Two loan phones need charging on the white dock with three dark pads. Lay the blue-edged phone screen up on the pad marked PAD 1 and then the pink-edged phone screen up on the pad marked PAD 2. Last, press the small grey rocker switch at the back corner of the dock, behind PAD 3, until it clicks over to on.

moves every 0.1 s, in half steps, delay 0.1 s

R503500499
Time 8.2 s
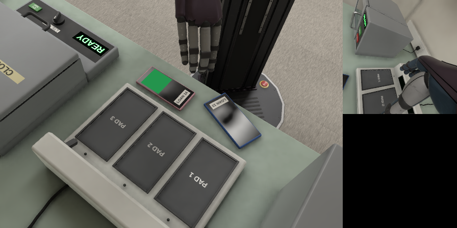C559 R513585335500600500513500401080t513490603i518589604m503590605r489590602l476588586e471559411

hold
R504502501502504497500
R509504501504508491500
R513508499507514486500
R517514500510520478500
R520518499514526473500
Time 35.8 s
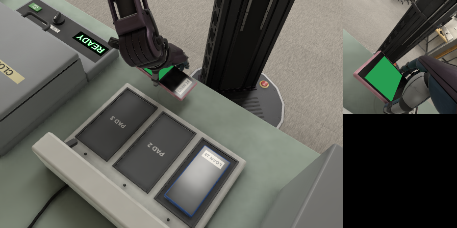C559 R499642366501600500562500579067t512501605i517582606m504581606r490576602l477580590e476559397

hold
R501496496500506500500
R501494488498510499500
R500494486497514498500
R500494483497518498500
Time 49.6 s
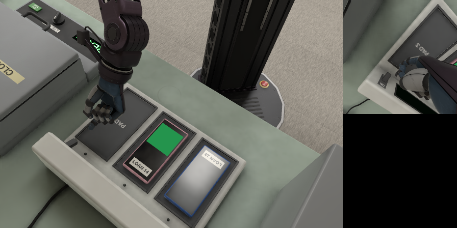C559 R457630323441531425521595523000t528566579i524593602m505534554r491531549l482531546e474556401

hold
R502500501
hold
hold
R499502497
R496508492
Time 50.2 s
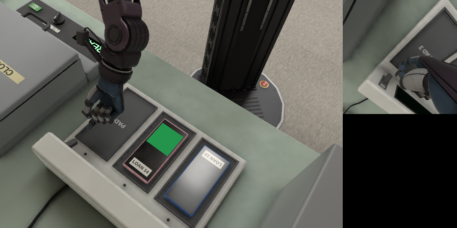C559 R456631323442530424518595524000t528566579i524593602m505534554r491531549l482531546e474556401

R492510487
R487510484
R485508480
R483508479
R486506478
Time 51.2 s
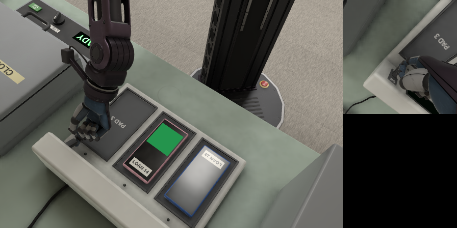C559 R450634314442530424518595524000t528566579i524593602m505534554r491531549l482531546e479558392

R502498501
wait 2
R502496501
R503492502
R503490502
R503488502
R502488501
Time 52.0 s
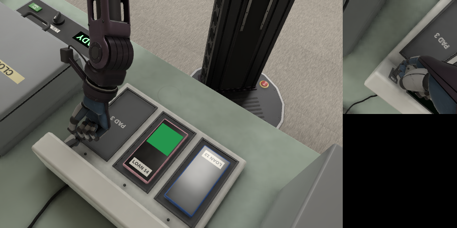C559 R450633314442530424518595524000t528566579i524593602m505534554r491531549l482531546e478558393

R503486502i500498501
R503486502i500497501
R503488502i500496502
R502488501
R502488501i499495502
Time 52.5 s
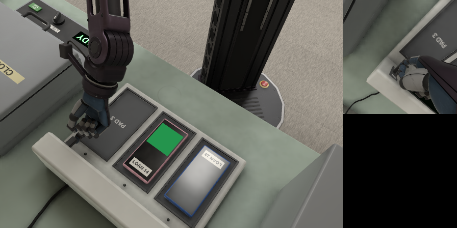C559 R450630315442530424519595524000t528566579i525595601m505534554r491531549l482531546e478557394

R502490501
R502492501499500502500i500499500
R502494501i500501499
hold
hold
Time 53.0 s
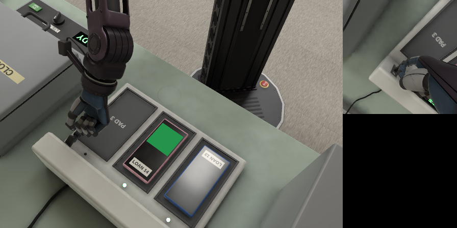C559 R450628314442529424518596523000t528566579i524593602m505534554r491531549l482531546e477556395

hold
R507498507
R511500512
R519498522
R523496530
R527488535
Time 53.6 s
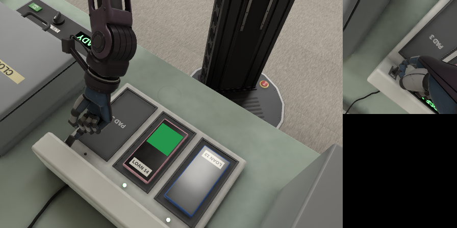C559 R452628317442529424518596523000t528566579i524592602m505534554r491531549l482531546e475556399

R527478535
R528466534
R526456530
R520446523
R516442518
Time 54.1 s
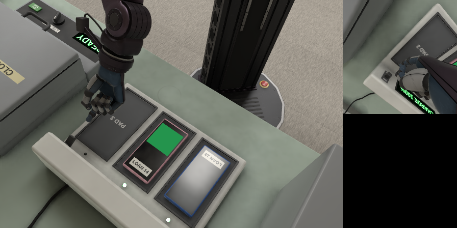C559 R459621325442529424518596523000t528566579i524592602m505534554r491531549l482531546e472554409

R513440513
R510442510
R507450504
R503460502
R502474501
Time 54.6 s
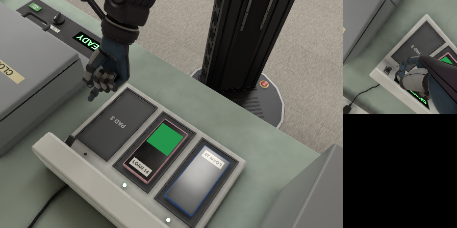C559 R461609328442530424518596523000t528566579i524592602m505534554r491531549l482531546e471553415

hold
hold
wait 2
R503500499
R502500497
hold
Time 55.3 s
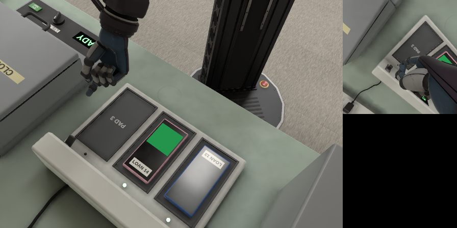C559 R461605328442529424518596523000t528566579i524592602m505534554r491531549l482531546e470553416

R503500499
hold
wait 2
Rt500499502
Rt499487514i498500501m500498510r500499503l500500501
Rt495464525i496498502m500508533r500499524l502495510
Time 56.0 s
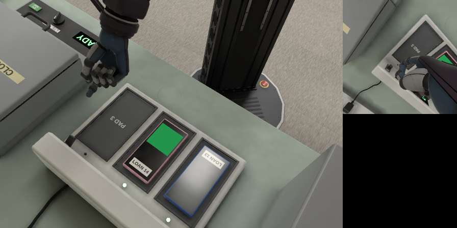C559 R461606328442529424518596523000t528565580i524592602m505534554r491531549l482531546e470553415

Rt488437523i495497502m499534548r499517547l500505534
Rt488437512i496497502m499555540r498547550l496533544
Rt489454501m499549521r498555531l493559530
Rt494477496m499527504l497550510
Ri499499500m500511499r500518499
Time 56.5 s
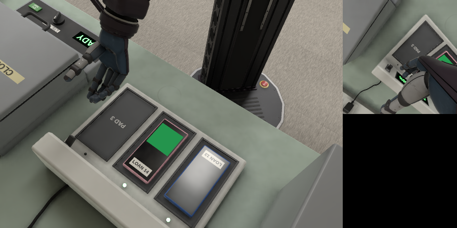C559 R461606328442529424518596523080t514492604i518589604m503586606r490579604l477577590e470553415

Rt499497499r500511498l500509496
Rl499505498
Rm500501500
Rl499502499
Rl500501499
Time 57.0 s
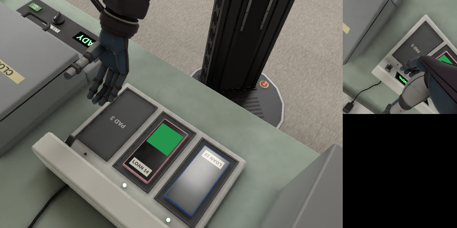C559 R461606328442529424518596523080t513490603i518589604m504590605r490590602l476587586e470553415

hold
hold
hold
hold
hold
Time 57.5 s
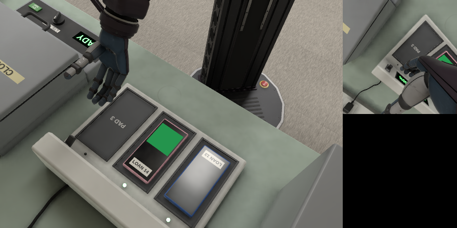C559 R461606328442529424518596523080t513489603i518589604m504590605r490590602l477585587e470553415

hold
hold
hold
hold
hold
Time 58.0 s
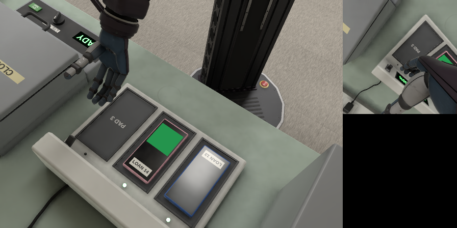C559 R461606328442529424518596523080t513489603i518589604m504590605r490590602l477585587e470553415

done
